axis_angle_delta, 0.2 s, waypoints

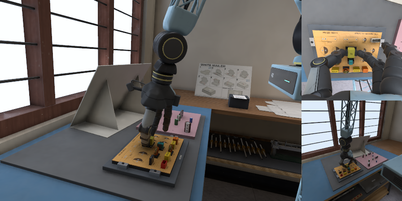R 546 262 75, 18 -5 -98, 2 -100 6, 33, tips 0 -31 175, 30 95 176, 0 26 178, -30 95 176. Base. Camera 346 827 330, 33 -92 -23, -94 -35 6

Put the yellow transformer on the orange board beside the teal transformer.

position: -0.1 -0.1 -0.4; gripper: 1.8; thumb: 0.0 0.9 -0.2; index: 0.0 0.0 0.0; middle: 0.0 -1.2 -0.4; ring: 0.0 0.0 0.0
base: 0.0 0.0 0.0
